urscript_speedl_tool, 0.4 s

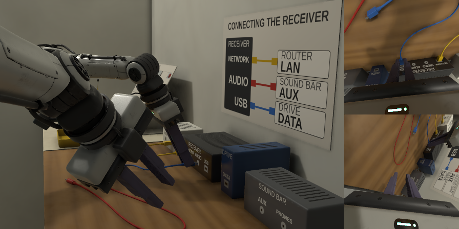R -20 226 572, 44 71 55, 44 -70 56, 30. L 38 283 922, 41 90 13, -31 0 95, 15. Camera 338, 0 18 98, 100 0 0

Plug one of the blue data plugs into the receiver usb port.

speedl(in_tool([0.000, 0.000, 0.000, 0.00, 0.00, 0.00]), a=5) # right
rq_move(196) # right
speedl(in_tool([-0.002, 0.000, 0.032, -0.02, 0.00, -0.03]), a=5) # left
rq_move(255) # left
